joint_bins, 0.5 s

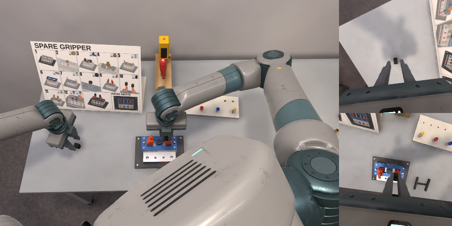R joints 62 28 -92 124 61 -91 113, 415 -73 128, 0 0 -100, -29 -96 0, 14. L joints 78 44 -117 103 70 -58 -54, 531 273 52, 0 0 -100, 86 -51 0, 34. Torso joints 929. Base. Camera 72 36 1053, 42 -15 -90, -31 -95 1

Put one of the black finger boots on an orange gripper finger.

128 128 128 128 128 128 128 17 118 123 128 116 124 136 124 69 128 128 128 128
